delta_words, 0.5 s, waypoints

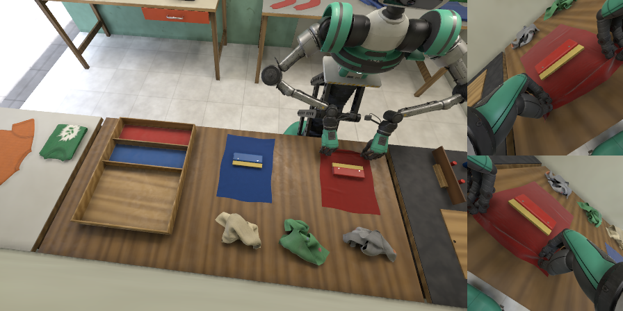R 502 946 545, 10 100 -2, 2 -2 -100, 3, tips 16 36 125, 21 54 126, 4 55 125, -13 48 121, -28 54 110. L 682 946 520, -10 100 0, 25 3 97, 0, tips 15 -36 126, 22 -49 125, 4 -53 126, -13 -48 121, -28 -54 110. Base. Camera 962, 1 88 48, 100 -1 0

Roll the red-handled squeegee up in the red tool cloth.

R down 2 near 2 tipaway 0 close 3t500511498i500493498m500495500r500499500l501495500 L down 2 near 2 tipaway 0 close 1t502471489i498514494m500508496r500501500l501505499 B500501500
